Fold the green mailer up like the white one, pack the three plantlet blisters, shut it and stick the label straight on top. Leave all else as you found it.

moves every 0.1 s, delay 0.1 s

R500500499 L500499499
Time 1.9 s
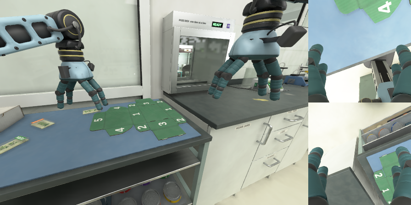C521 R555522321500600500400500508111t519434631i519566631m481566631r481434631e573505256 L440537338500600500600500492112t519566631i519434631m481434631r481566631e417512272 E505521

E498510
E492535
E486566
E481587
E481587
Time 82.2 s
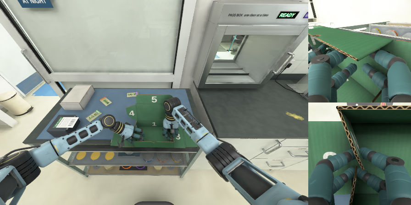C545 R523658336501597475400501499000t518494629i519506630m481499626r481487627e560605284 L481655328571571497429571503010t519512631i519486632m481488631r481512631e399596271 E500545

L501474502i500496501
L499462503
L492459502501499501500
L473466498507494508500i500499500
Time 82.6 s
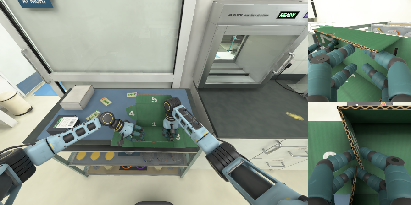C545 R523659335501597475400501499000t518494629i519506630m481499626r481487627e560605283 L481647328571571497429571503012t519512631i519484632m481488631r481512631e397593272 E500545

L452476493515488516500i500503499m500499500
L437483488521483522500
L432489485524481525500t500501500r500501500
L438502480526482526500m500499500
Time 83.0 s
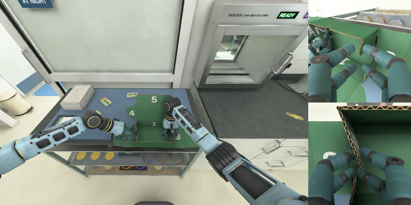C545 R523659336501597475400501499000t518494629i519506630m481499626r481487627e560605284 L466639325556581518418557503011t519512631i519486632m481487631r481512631e386583264 E500545

L447518475528485527500m500499500r500502500
L458534469530489528500t500501500
L466545465532491528500
L472553465532493527500
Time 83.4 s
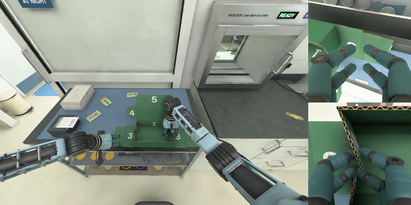C545 R523659336501597476400501499000t518494629i519506630m481499626r481487627e560605284 L448645317525583550404528502011t519514631i519486631m481487631r481514631e377573249 E500545

L475557468531494526500
L481562483523496519500
L487564499
L493551508
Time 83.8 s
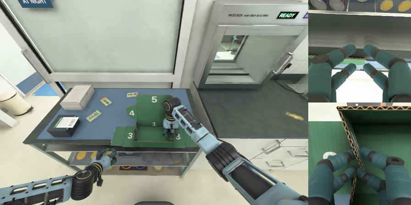C544 R523659336501597476400501499000t518494629i519506630m481499626r481487627e560605284 L439662309502567575400503500011t519514631i519486631m481486631r481514631e379583243 E500545

L497533508
L499515505e505507505
hold
hold
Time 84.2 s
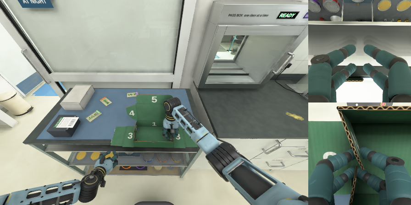C545 R523659336501597476400501499000t518494629i519506630m481499626r481487627e560605284 L438672311500564576400500500011t519514631i519486631m481486631r481514631e383591243 E500545

hold
hold
L499499510500500500500
L498497518
L497495525500501500500
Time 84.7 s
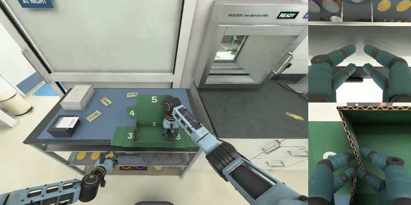C545 R523659336501597476400501499000t518494629i519506630m481499626r481487627e560605284 L438673311500565576400500500011t519514631i519486631m481486631r481514631e383591244 E500545

L497492526500501499500
L497480522500501493500
L498467516499501485500t500502500i500497500m500497500r500502500
L502457510495502477500
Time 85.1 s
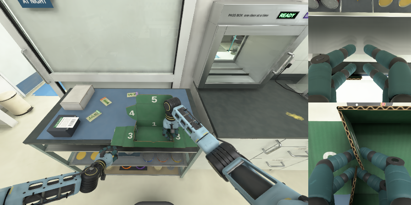C545 R523659336501597476400501499000t518494629i519506630m481499626r481487627e560605284 L437670318502564577400502501011t519514631i519486631m481486631r481514631e382589246 E500545

L507454508490503471500t500505500i500495500m500494500r500505500
L513454506485505469500m500495500
L517456505481507469500t500505500i500495500m500493500r500505500
L518464505481509474500t500504500i500496500m500493501r500504500
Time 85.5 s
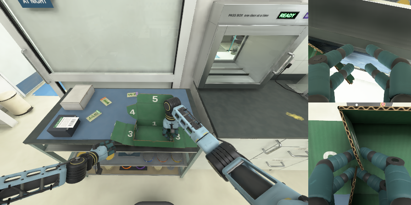C545 R523659336501597475400501500000t518494629i519506630m481499626r481486627e560605284 L438656320521567571404529502020t519518631i519482631m481482631r481518631e376576244 E500545

L516472506482511480500m500493501r500503500
L515479507483512485500m500493501
L514483507482514488500t500503500i500497500m500492500r500503500
L516484508480517488500
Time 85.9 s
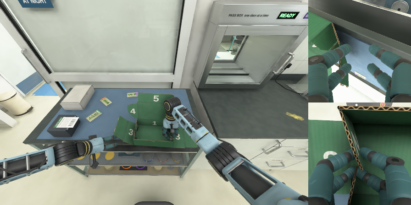C545 R523659336501597475400501500000t518494629i519506630m481499626r481487627e560605284 L443647320545572553414551503028t519522631i519478632m481477631r481522631e375567244 E500545

L519484508477520486500m500495500
L523484511475525485500t500502500i500497500m500495500r500503500
L525485515475529485500t500502500
L527487524478528488500t500503500i500497500m500495500r500503500
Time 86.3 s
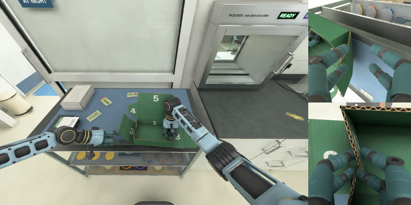C545 R523659336501597475400501500000t518494629i519507630m481499626r481487627e560605284 L448642321562575525422563505033t519525631i519476632m481472631r481524631e376569250 E500545

L528489534482524492500e536526561
L531491538488514496500t500502499i500497499m500496500r500503499e535518554
L535494536494503500500t500501500r500502500
L537500525498493503500t500501500
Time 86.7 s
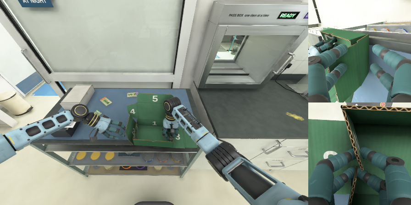C545 R523658336501597475400501500000t518494629i519507630m481499626r481487627e560605283 L456638328572569492432573510039t519528631i519473631m481469631r481527631e386577268 E500545

L537507514500487506500m500499500
L534513505500488513500m500500501
L530516501501493522500
L524517500501497532500m500501501
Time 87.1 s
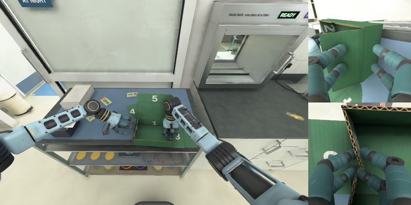C545 R523658336501597475400501500000t518494629i519507630m481499626r481487626e560605284 L467639334569572497428569503041t519529631i519471631m481468631r481529631e391578274 E500545

L519515501501499539500
L514516502501500542500i500500501m500502500e539483540
L512519503502500543500t500498500i500501501m500503500r500498500e548486541
L509525503502500538500t500497499i500503500m500504499r500495499e549492535
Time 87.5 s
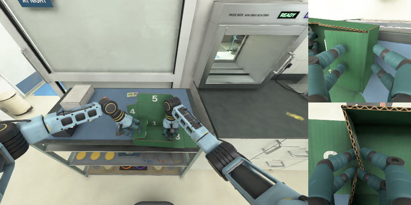C545 R523658336501597475400501500000t518494629i519507630m481499626r481487626e560605284 L473644334538592498408538501042t519529631i519471631m481469631r481529631e399575284 E500545

L508529503502500530500t500492498i500511497m500512497r500487497
L504527502501500520500t500491498i500514497m500514497r500485496
L499521502t500496500i500506499m500506499r500494499
L496515501t500497500m500500501r500496499
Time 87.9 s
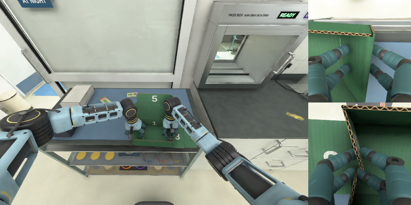C545 R522659336501597475400501500000t518494629i519507630m481499626r481487626e559605284 L474652334504600500400504501027t519523630i519479629m481479629r481521630e412574294 E500545

L494512501m500499501r500495499
L495507501t500493498i500505499m500506499r500490498
L496503501t500493499i500509498m500510498r500490498
L498499501t500493498i500511497m500511497r500491497
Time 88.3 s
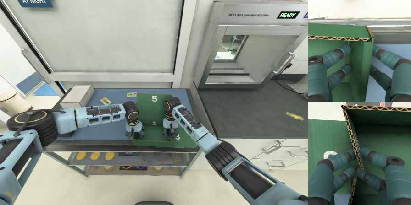C545 R522658336501597475400501500000t518494629i519507630m481499626r481487626e560605284 L473655334500600501400500501023t519519629i519480629m481479630r481517629e413575294 E500545

L498498502i500512497m500513497r500490497
L499497502t500494498i500512496m500513496r500489496
L499496502t500493498i500514495m500514495r500488495
L499496501i500515495m500515495r500487495
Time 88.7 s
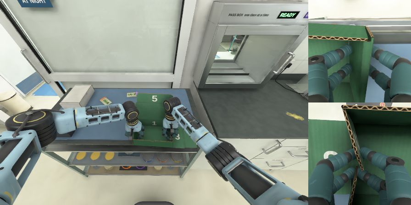C545 R522658336501597475400501500000t518494629i519507630m481500626r481487626e559605283 L472655334500600500400500501019t519517629i519482629m481480630r481515629e413575294 E500545

Lt500492497i500516494m500517494r500486494
Lt500491497i500517493m500518493r500485493
Lt500491496i500518492m500519492r500484492
Lt500490496i500519492m500520492r500483492
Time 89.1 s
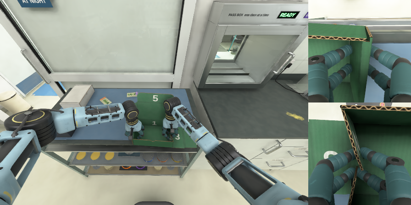C545 R522658336500597475400500500000t518494629i519506630m481499626r481487626e559605283 L472654334500600500400500501017t519516629i519482629m481481630r481515629e413574294 E500545

Lt500490496i500520491m500521491r500482492
Lt500489496i500519491m500520491r500481491
Lt500490496i500517492r500481491
Lt500491496i500512494m500513494r500483491
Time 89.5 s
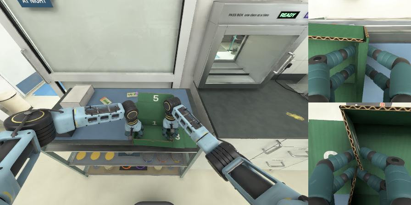C545 R523658336500597475400500500000t518494629i519506630m481499626r481487626e560605283 L471654334500600500400500501005t519512628i519491627m481489627r481510628e413574294 E500545

L502501502t500491496i500513494m500514493r500483491
L502503501t500492496i500511495m500512494r500485492
L502506501t500495498i500507497m500508496r500489494
L502509501t500497499i500504499m500505498r500491496
L502510501t500498499i500503499m500503499r500493497
